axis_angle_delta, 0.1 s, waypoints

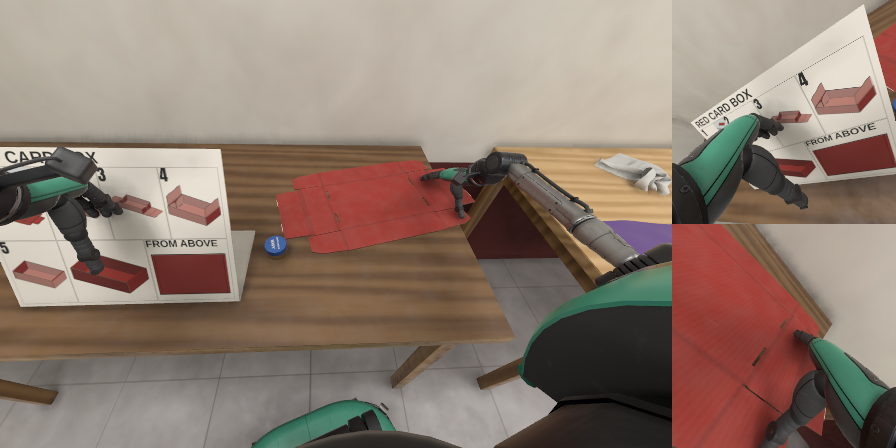R 538 -536 799, -1 -2 -100, 100 4 -1, 96, tips 15 -37 106, 26 140 101, 7 149 107, -17 141 102, -31 125 83. L 478 213 989, 0 0 -100, -100 0 0, 96, tips 15 12 123, 21 -106 124, 4 -106 125, -13 -107 122, -28 -104 102. Base. Head -20 42. Camera 127 -29 1305, 62 -25 -74, -34 -94 4

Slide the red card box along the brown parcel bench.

right position: 1.5 6.1 0.4; rotation: 0.01 0.17 0.99 2.2; thumb: 0.0 0.0 0.0; index: 0.0 -0.1 0.0; middle: -0.3 0.0 0.0; ring: 0.1 -0.1 0.1; little: 0.0 0.0 0.1
left position: 0.0 0.1 0.0; rotation: 0.76 0.49 0.43 0.1
base: 0.0 0.0 0.0
head: -0.5 0.3
